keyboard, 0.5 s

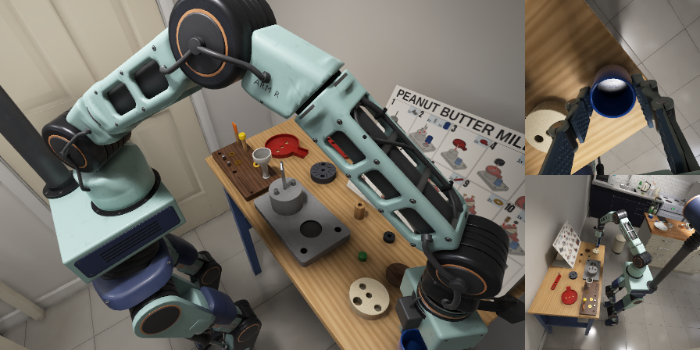R 175 589 176, 0 100 0, 9 0 -100, 51. Base. Camera 640, -11 67 74, 99 16 0

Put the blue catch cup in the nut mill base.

> a3 r21 w6 x5
